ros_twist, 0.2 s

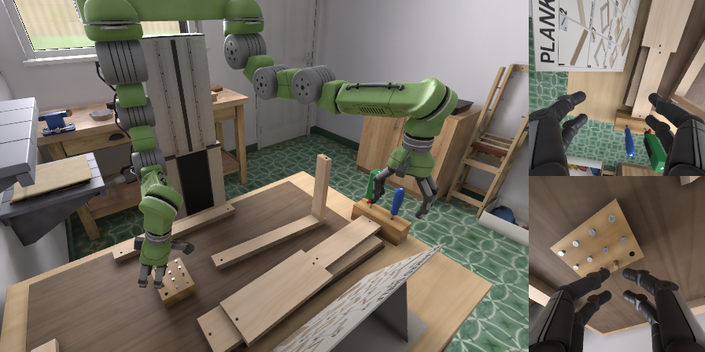R 387 -309 90, -14 -24 -96, 87 -50 0, 17, tips 19 -17 147, 18 16 147, -18 16 146, -18 -16 147. L 706 254 289, 0 0 -100, -98 -21 0, 89, tips 18 52 147, 18 -52 147, -18 -52 147, -18 52 147. Base. Camera 963 -342 700, -70 49 -52, 58 82 -1

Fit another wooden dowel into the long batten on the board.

right_twist: {linear: {x: 0.000, y: -0.002, z: -0.042}, angular: {x: 0.00, y: 0.01, z: -0.04}}
right_gripper: {position: 0.017}
right_thumb: {thumb_x: 0.000, thumb_y: 0.000, thumb_z: 0.000}
right_index: {index_x: 0.000, index_y: 0.000, index_z: 0.000}
right_middle: {middle_x: 0.000, middle_y: 0.000, middle_z: 0.000}
right_ring: {ring_x: 0.000, ring_y: 0.000, ring_z: 0.000}
left_twist: {linear: {x: 0.000, y: 0.000, z: 0.000}, angular: {x: 0.00, y: 0.00, z: 0.00}}
left_gripper: {position: 0.089}
left_thumb: {thumb_x: 0.000, thumb_y: 0.000, thumb_z: 0.000}
left_index: {index_x: 0.000, index_y: 0.000, index_z: 0.000}
left_middle: {middle_x: 0.000, middle_y: 0.000, middle_z: 0.000}
left_ring: {ring_x: 0.000, ring_y: 0.000, ring_z: 0.000}
cmd_vel: {linear: {x: 0.000, y: 0.000}, angular: {z: 0.00}}
